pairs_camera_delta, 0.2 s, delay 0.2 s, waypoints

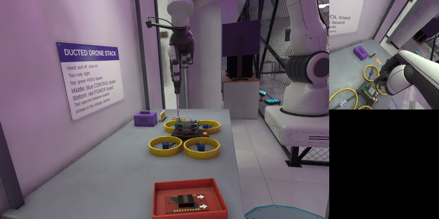R 52 -137 828, 6 97 24, 4 -24 97, 22, tips 22 44 176, 33 87 178, 9 87 177, -14 61 79, -31 60 72. Base. Camera 1215, -8 -97 -25

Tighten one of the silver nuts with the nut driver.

position x=-2 y=+6 z=+2 rotation rx=+1.8 ry=+25.3 rz=+5.2 grip=-15 thumb thumb_x=+6 thumb_y=+31 thumb_z=-10 index index_x=-3 index_y=-16 index_z=-5 middle middle_x=-1 middle_y=-13 middle_z=-6 ring ring_x=+0 ring_y=+0 ring_z=+0 little little_x=+1 little_y=+0 little_z=+1 | base forward=+0 left=+0 turn_left=+0.0
